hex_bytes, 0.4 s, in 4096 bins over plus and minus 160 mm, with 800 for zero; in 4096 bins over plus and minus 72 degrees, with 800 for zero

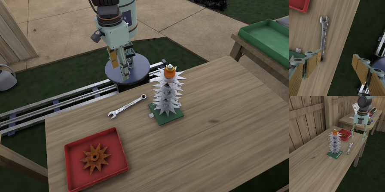R -139 536 586, -2 100 1, -55 -2 83, 90. Camera 741, -3 79 62, 100 4 0

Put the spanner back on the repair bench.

done
